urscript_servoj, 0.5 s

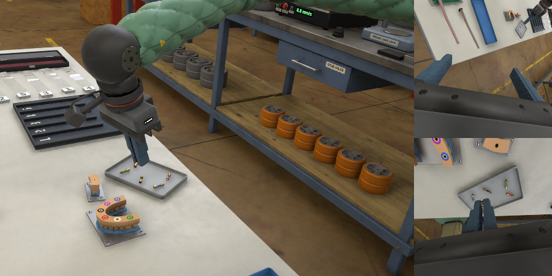R joints 99 55 -111 70 -78 94 10, 848 -587 867, -28 -2 -96, 7 -100 0, 5. L joints 60 33 -42 109 -101 78 25, 799 33 1056, 27 -69 -68, -65 -64 40, 110. Torso joints 582. Camera 1231 -39 1255, -63 -63 -45, -73 67 9
servoj([1.7198, 0.9513, -1.9374, 1.2231, -1.3551, 1.6441, 0.1666]) # right
rq_move(244) # right
servoj([1.0507, 0.5737, -0.7246, 1.8945, -1.7552, 1.3615, 0.4299]) # left
rq_move(0) # left
set_torso([0.582])

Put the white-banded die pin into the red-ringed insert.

servoj([1.7315, 1.0682, -1.8830, 1.4577, -1.5537, 1.1375, 0.3106]) # right
rq_move(255) # right
servoj([1.0547, 0.5719, -0.7244, 1.8919, -1.7531, 1.3643, 0.4307]) # left
set_torso([0.579])
